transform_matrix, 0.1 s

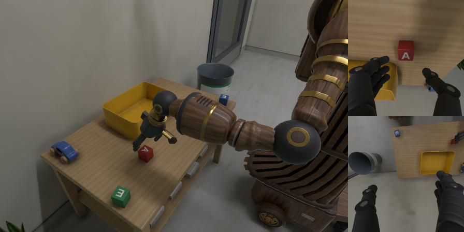R 663 43 1063, 0 0 -100, 0 100 0, 126, tips 0 -75 145, 23 74 147, 0 74 147, -23 74 147. L 536 530 597, 42 -1 -91, 5 100 1, 73, tips 0 46 145, 23 -44 146, 0 -44 146, -23 -44 146. Camera 144 952 1154, 42 -67 -61, -84 -54 2
right matrix: -1.000 -0.002 0.001 0.663 -0.002 1.000 -0.001 0.043 -0.001 -0.001 -1.000 1.063; gripper: 0.126; thumb: 0.000 -0.075 0.145; index: 0.023 0.074 0.147; middle: 0.000 0.074 0.147; ring: -0.023 0.074 0.147
left matrix: -0.904 0.051 0.425 0.536 0.050 0.999 -0.014 0.530 -0.425 0.008 -0.905 0.597; gripper: 0.073; thumb: 0.000 0.046 0.145; index: 0.023 -0.044 0.146; middle: 0.000 -0.044 0.146; ring: -0.023 -0.044 0.146

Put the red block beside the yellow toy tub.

right matrix: -1.000 0.000 -0.001 0.665 0.000 1.000 0.000 0.043 0.001 0.000 -1.000 1.062
left matrix: -0.905 0.025 0.425 0.537 0.026 1.000 -0.003 0.530 -0.425 0.008 -0.905 0.576; gripper: 0.049; thumb: 0.000 0.034 0.145; index: 0.023 -0.033 0.146; middle: 0.000 -0.033 0.146; ring: -0.023 -0.033 0.146
